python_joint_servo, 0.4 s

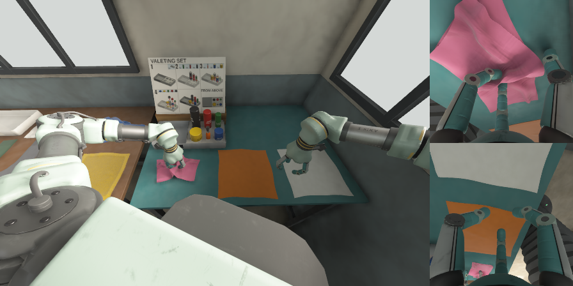R joints 93 29 -113 95 -113 81 41, 514 -144 110, 0 0 -100, -100 -3 0, 46, tips 0 -31 147, 27 15 147, -27 15 146. L joints 62 65 -92 114 -137 83 54, 377 349 15, 0 0 -100, 91 41 0, 52, tips 0 85 146, 9 -2 145, -8 -2 145. Torso joints 442. Base. Head 22 50. Camera 98 30 653, 59 24 -77, 38 -93 0
right.servo_j([1.616, 0.499, -1.969, 1.650, -1.964, 1.408, 0.713])
right.gripper.move(0.046)
right.move_thumb(0.000, -0.031, 0.147)
right.move_index(0.027, 0.015, 0.147)
right.move_middle(-0.027, 0.015, 0.146)
left.servo_j([1.077, 1.142, -1.613, 1.989, -2.389, 1.440, 0.939])
left.gripper.move(0.052)
left.move_thumb(0.000, 0.085, 0.146)
left.move_index(0.009, -0.002, 0.145)
left.move_middle(-0.008, -0.002, 0.145)
torso.move(0.442)
base.move(0.000, 0.000, 0.000)
head.move(0.385, 0.871)

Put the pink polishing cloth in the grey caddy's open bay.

right.move_thumb(0.000, -0.032, 0.147)
right.move_index(0.027, 0.016, 0.147)
left.servo_j([1.104, 1.155, -1.606, 2.016, -2.381, 1.475, 0.930])
left.gripper.move(0.037)
left.move_index(0.002, -0.001, 0.142)
left.move_middle(-0.002, -0.001, 0.142)
